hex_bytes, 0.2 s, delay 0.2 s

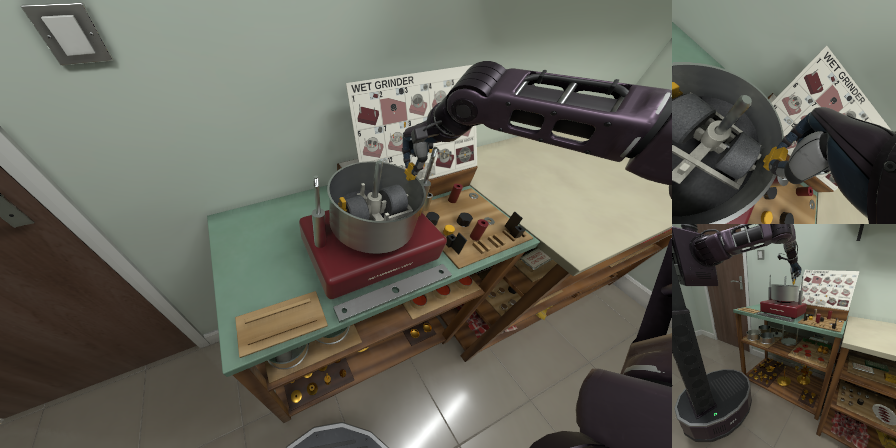R 160 310 467, 5 100 2, -33 0 94, 6, tips 13 25 104, 13 51 105, 6 38 53, -9 36 47, -18 35 43. Base. Head -8 46. Camera 1389, 0 72 69, 100 0 0

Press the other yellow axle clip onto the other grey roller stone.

7F77FC8267F27FF7F4FFF800800800800800800800800800800800800800800800800800800800800
